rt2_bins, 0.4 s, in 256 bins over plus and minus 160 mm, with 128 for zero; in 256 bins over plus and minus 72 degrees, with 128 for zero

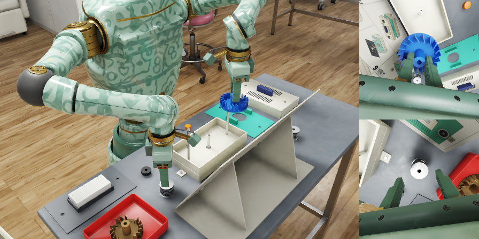R 505 -291 878, 1 1 -100, 70 -71 0, 62. L 522 -15 1012, 1 0 -100, -76 65 -1, 21. Base. Camera 1017 -725 1536, -59 57 -58, 71 70 -3

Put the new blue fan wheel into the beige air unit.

0 128 128 128 128 128 128 111 103 84 86 127 129 128 255 128 128 128
